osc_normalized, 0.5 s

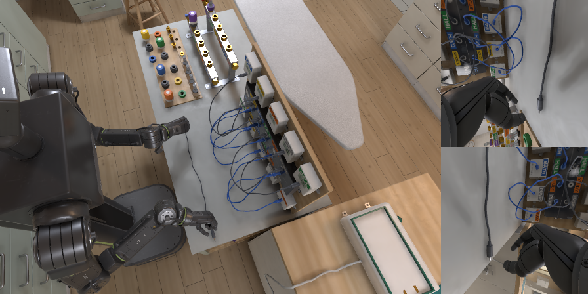R 381 -247 60, 20 -72 -67, 96 27 -1, 12, tips 13 22 104, 13 56 106, 6 36 63, -8 34 56, -18 33 50. L 396 220 63, 19 72 -67, -97 25 -1, 12, tips 12 -22 104, 12 -57 105, 5 -36 62, -8 -34 55, -18 -33 50. Base. Camera 381 -348 1046, 13 38 -92, 95 -31 0

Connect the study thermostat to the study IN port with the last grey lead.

[0.008, -0.004, -0.136, 0.003, 0.000, -0.314, 0.69, 0.000, 0.000, 0.000, 0.000, 0.000, 0.000, 0.000, 0.000, 0.000, 0.000, 0.000, 0.000, 0.000, 0.000, 0.000, 0.012, 0.009, -0.141, 0.005, 0.014, 0.236, 0.70, 0.000, 0.000, 0.000, 0.000, 0.000, 0.000, 0.000, 0.000, 0.000, 0.000, 0.000, 0.000, 0.000, 0.000, 0.000, 0.000, 0.000, 0.000]
